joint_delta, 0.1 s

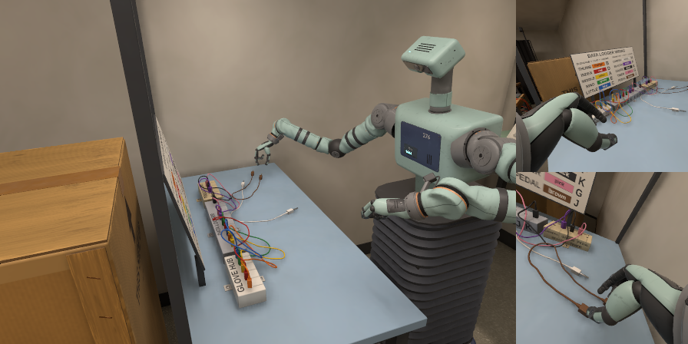R joints 21 45 37 76 78 -94 27, 482 -591 903, 13 30 -94, 92 -39 0, 16, tips 12 20 104, 13 60 106, 6 37 62. L joints 17 88 -8 122 120 -39 30, 442 241 1058, -1 -64 -77, -94 26 -21, 14, tips 12 -21 105, 12 -58 106, 6 -36 62. Torso joints 249. Base. Camera 929 897 1535, -25 -88 -40, -95 29 -5

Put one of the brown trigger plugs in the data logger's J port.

R512512507448500517457499t499500500i500500499m500500500 L500500500500500500500501t500500500i500500500m500500500 B500500500
